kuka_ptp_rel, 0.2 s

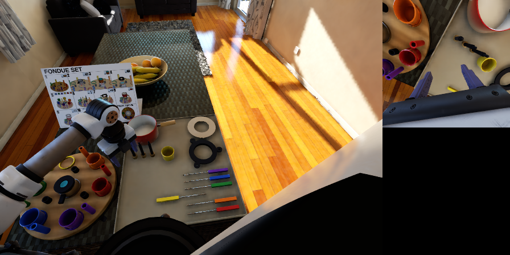R joints -61 84 91 121 96 93 -83, 655 1 877, 0 0 -100, 38 -92 0, 70. Torso joints 647. Base. Camera 237 -39 1435, 57 -33 -76, -50 -87 0

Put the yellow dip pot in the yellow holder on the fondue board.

PTP_REL {A1 6.54, A2 -0.43, A3 0.64, A4 -0.89, A5 0.74, A6 -0.44, A7 -5.70}
